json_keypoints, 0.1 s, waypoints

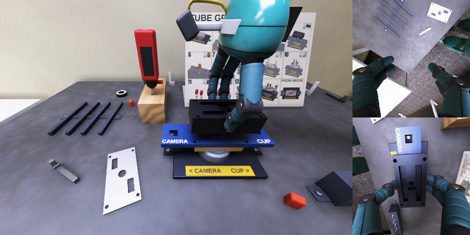R 368 -84 116, 1 0 -100, 100 0 1, 52, tips 0 -35 145, 12 34 146, -12 35 147. L 331 327 276, 0 -1 -100, -82 -57 0, 72, tips 0 45 145, 12 -44 147, -12 -43 147. Base. Head 0 38. Camera 195 0 234, 79 0 -61, 0 -100 0
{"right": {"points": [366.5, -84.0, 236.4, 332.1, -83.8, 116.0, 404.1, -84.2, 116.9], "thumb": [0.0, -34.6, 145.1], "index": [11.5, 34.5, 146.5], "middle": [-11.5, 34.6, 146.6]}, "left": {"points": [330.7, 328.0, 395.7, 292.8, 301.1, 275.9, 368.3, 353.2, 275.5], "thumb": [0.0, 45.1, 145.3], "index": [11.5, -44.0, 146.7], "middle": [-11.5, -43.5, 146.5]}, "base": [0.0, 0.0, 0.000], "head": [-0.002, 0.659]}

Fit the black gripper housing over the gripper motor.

{"right": {"points": [365.5, -83.5, 232.0, 338.7, -82.6, 111.6, 396.0, -83.2, 112.5], "thumb": [0.0, -11.6, 139.1], "index": [11.5, 15.5, 142.5], "middle": [-11.5, 15.6, 142.6]}, "left": {"points": [330.6, 328.0, 395.8, 291.8, 301.3, 276.1, 368.7, 353.4, 275.6], "thumb": [0.0, 45.7, 145.3], "index": [11.5, -44.5, 146.7], "middle": [-11.5, -43.6, 146.5]}, "base": [-0.2, -0.3, 0.001], "head": [-0.005, 0.653]}
